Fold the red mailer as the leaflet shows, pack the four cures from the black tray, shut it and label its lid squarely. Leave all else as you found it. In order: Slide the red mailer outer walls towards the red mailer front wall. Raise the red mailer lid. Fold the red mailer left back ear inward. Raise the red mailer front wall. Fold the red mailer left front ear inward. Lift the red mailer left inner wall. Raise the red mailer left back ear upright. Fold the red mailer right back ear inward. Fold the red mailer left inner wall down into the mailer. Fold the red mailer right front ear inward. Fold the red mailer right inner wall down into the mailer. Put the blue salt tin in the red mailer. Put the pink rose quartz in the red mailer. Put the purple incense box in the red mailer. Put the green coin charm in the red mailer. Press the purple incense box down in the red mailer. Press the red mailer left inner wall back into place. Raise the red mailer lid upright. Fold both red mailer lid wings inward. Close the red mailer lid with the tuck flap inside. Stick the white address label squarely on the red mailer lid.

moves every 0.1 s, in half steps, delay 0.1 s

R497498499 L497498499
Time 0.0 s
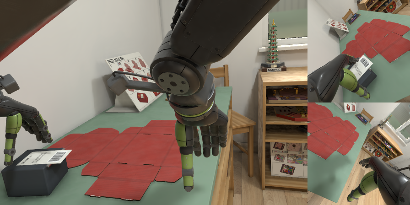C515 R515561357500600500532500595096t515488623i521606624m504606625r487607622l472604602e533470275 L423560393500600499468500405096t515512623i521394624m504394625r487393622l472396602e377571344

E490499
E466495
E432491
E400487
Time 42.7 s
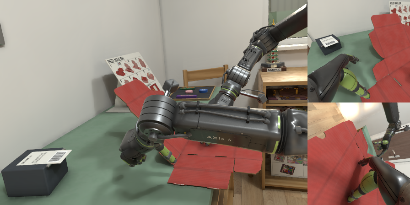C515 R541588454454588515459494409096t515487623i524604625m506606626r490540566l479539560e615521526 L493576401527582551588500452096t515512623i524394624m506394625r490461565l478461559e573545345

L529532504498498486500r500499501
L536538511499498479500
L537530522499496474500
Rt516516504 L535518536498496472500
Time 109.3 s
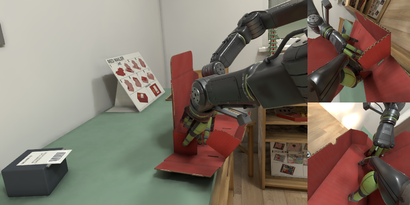C515 R540587456492600501457497410078t515501624i524592626m507596625r490540566l479539560e601504523 L519580430452586519465501406000t510463623i526453624m504451622r490457556l478458550e556518332

R520452528491518495500t500510500i500490500m500488500e526458536
R529464542488528494500t500501500i500495500m500488500
R530476545488532493500t500501500i500496500m500495500
R528484544488534493500t500498500
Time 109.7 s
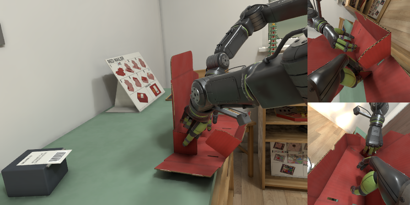C515 R545579463495600495441493419061t515509625i524585625m506584625r490540566l479539560e608496531 L519580430452586519465501406000t510464623i526453624m504451622r490457556l478458550e556518332

R526492545488534493500t500512499i500493500m500495499r500500499l500500498
R525496543488534493500t500502500i500498500m500497500r499500500l500499500
R525498543488534493500t500510499i500494499m500493499r500500499l500500499
R525500543486534493500t500496500i500502500m500501500r500500501l500500501
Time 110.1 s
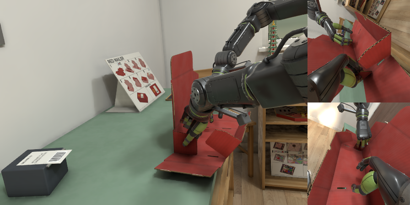C515 R550578472498599487423490438051t515515624i524580625m506581625r490540565l478539559e618494538 L519580430452586519465501406000t510464623i526453624m504451622r490457556l478458550e556518332

R525500543486534493500
R525500543488534493500
R524500542488534493500 L505518502
R522500542488536493500
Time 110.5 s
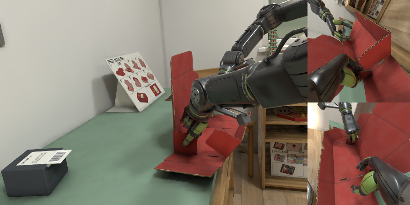C515 R556578481498597477409489460056t515512624i524582625m506582625r490540566l478539560e631498543 L519580430452586519465501406000t510464623i526453624m504451622r490457556l478458550e556518332

R522498541488534494500
R520498542488534494500
R522498541488534493500
R519498540488534493500
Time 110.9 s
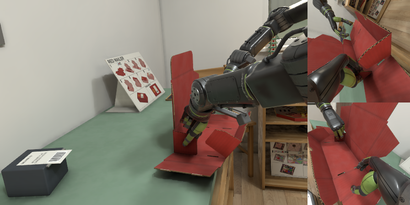C515 R560577490496595469401491486056t515512624i524582625m506582625r490540566l478539560e644501546 L519580431452586519465501406000t510464623i526453624m504451622r490457556l478458550e556518332

R517498541488534493500
R511500541488534493500
R504500540488534493500
R490500545488532494500
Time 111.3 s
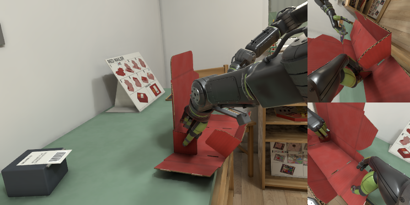C515 R562577499492592462401497512056t515512624i524582625m506582625r490540566l478539560e652502547 L519580431452586519465501406000t510464623i526453624m504451622r490457556l478458550e556518332

R475502550491526495500
R451504546496516495500e466496498
R425506533499506498500e437496494
R419506497
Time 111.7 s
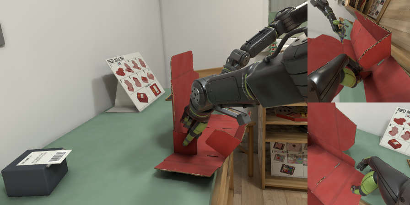C515 R553578508490591459403500525056t515512624i524582625m506582625r490540566l478539560e645502546 L519580431452586519465501406000t510464623i526453624m504451622r490457556l478458550e556518332

R431506453
R478502440
R538500455
R569498458
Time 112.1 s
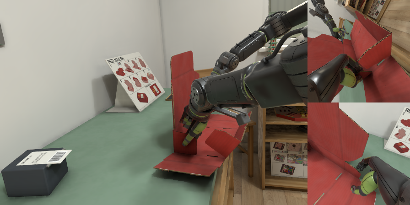C515 R548579498490591459403500525056t515512624i524582625m506583625r490540566l478539560e640507544 L519580431452586519465501406000t510463623i526453624m504451622r490457556l478458550e556518332

R566500442500500504500
R538504426502500514500 Li494510495m501509495
R514508422506500526500
R489510426507498534500i501498500e504574467
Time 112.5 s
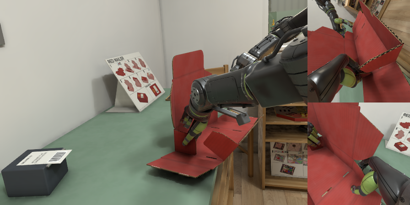C515 R556580486480590462404490526057t515511624i523584625m506583625r490540566l478539560e647516542 L519580431452586519464500407000t508463623i522454624m508450623r490457556l478458550e556518332

R469510431509498538500e495580458
R448510432509496533500e475578452 Lt511469487i498510495m497507496
R428512452510498526500
R440506476508498516500 Lt512470487i499510495m498510495
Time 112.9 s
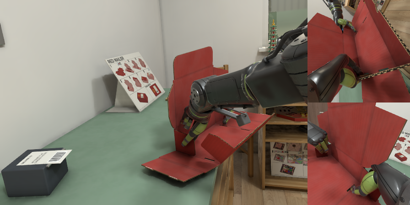C515 R546581475459585466409466525056t515511624i524582625m506583625r490540566l478539560e645531533 L520581430453586519464501407000t505464623i518455623m505449623r490457556l478458550e556518332

R471502490
R511500499502500495500i499501500
R548496508499500485500
R562492524498500477500
